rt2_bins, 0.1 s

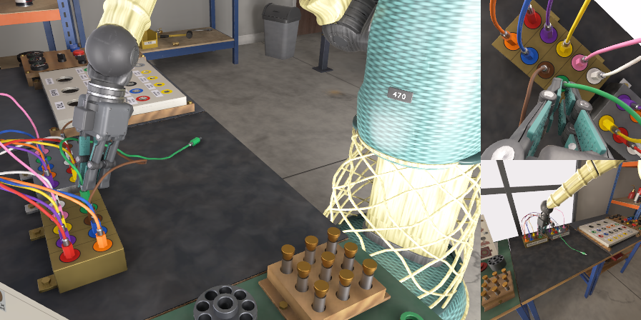R 866 -282 106, 36 4 -93, 9 -100 0, 8. Base. Camera 1173 352 531, -64 -57 -51, -67 75 0

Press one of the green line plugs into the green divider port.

0 128 128 126 128 128 128 255 128 128 128
